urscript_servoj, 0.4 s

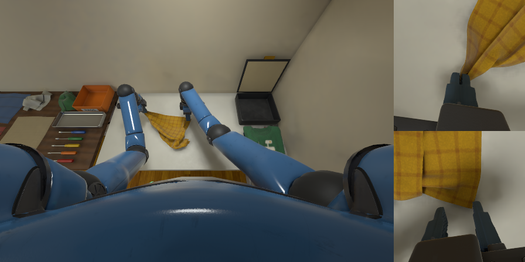R joints -28 42 50 3 -98 -62, 577 57 62, -12 0 -99, 99 0 -12, 38. L joints 15 24 87 4 -99 -95, 600 344 94, 21 -1 -98, -96 -17 -20, 2. Torso joints 670. Base. Head 0 63. Camera 94 0 796, 45 0 -89, 0 -100 0
servoj([-0.4825, 0.7357, 0.8708, 0.0524, -1.7093, -1.0841]) # right
rq_move(151) # right
servoj([0.2693, 0.4142, 1.5128, 0.0657, -1.7255, -1.6571]) # left
rq_move(249) # left
set_torso([0.670])
set_base([0.000, 0.000, 0.0000])
set_head([0.0025, 1.0983])

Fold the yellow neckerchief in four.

servoj([-0.4825, 0.7461, 0.8259, 0.0536, -1.6636, -1.0338]) # right
servoj([0.2689, 0.4136, 1.5136, 0.0653, -1.7251, -1.6547]) # left
rq_move(246) # left
set_base([0.000, 0.000, -0.0001])
